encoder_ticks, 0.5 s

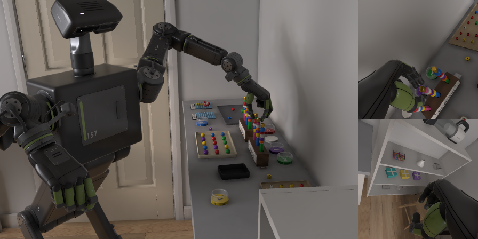R joints 80 80 -55 132 81 -82 43, 389 -285 240, 1 1 -100, 99 16 1, 13, tips 17 27 106, 18 67 107, 7 44 74, -10 40 66, -21 39 60. L joints 56 133 -73 119 96 -35 15, 244 575 163, -1 1 -100, -93 -37 0, 20, tips 14 -29 124, 24 -64 126, 6 -64 125, -10 -40 66, -22 -40 59. Torso joints 373. Base. Camera 1013 -620 660, -66 67 -34, 72 69 -4
2961,2959,1420,3549,2966,1115,2532,13,17,27,106,18,67,107,7,44,74,-10,40,66,-21,39,60,2684,3558,1213,3398,3140,1647,2213,20,14,-29,124,24,-64,126,6,-64,125,-10,-40,66,-22,-40,59,373,0,0,2048

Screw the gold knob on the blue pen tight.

2961,2959,1420,3549,2966,1116,2532,13,17,27,106,18,67,107,7,44,74,-10,41,65,-21,39,60,2601,3507,1321,3503,2785,1378,2993,20,14,-29,124,24,-65,126,6,-64,125,-10,-40,66,-21,-40,59,373,0,0,2048
